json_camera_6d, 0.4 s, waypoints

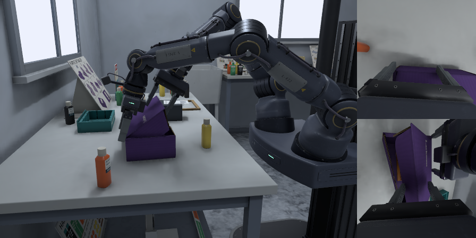R -72 -41 964, -49 86 15, -85 -44 -29, 60. L -176 39 889, -29 93 20, -18 -26 95, 108. Base. Camera 353, 0 -96 -27
{"right": {"position": [-0.072, -0.041, 0.964], "rotation": [0.183, 0.265, -0.947, -0.851, -0.439, -0.288], "gripper": 0.060}, "left": {"position": [-0.176, 0.039, 0.889], "rotation": [-0.939, -0.243, -0.245, -0.179, -0.263, 0.948], "gripper": 0.108}, "base": [0.000, 0.000, 0.000]}

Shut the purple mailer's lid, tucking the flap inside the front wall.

{"right": {"position": [-0.067, -0.016, 0.972], "rotation": [0.177, 0.265, -0.948, -0.907, -0.329, -0.261], "gripper": 0.066}, "left": {"position": [-0.173, 0.041, 0.891], "rotation": [-0.942, -0.232, -0.241, -0.177, -0.265, 0.948], "gripper": 0.108}, "base": [0.000, 0.000, 0.000]}
